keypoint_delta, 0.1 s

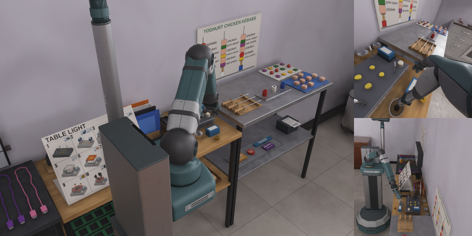R 130 917 1436, -36 90 24, 75 12 65, 88, tips 15 -5 125, 21 98 126, 4 99 125. Base. Camera 1033, -2 54 84, 100 3 0

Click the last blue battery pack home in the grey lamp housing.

R529539497501498516501498500t500500500i500500500m500500500 B500500500
